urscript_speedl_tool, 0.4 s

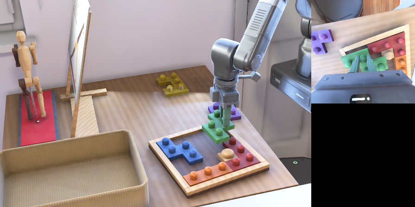R 178 775 1184, 0 100 0, 16 0 -99, 21. Camera 863, -2 51 86, 100 5 0

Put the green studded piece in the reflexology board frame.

speedl(in_tool([0.000, 0.000, 0.021, 0.00, 0.00, -0.01]), a=5)
rq_move(255)
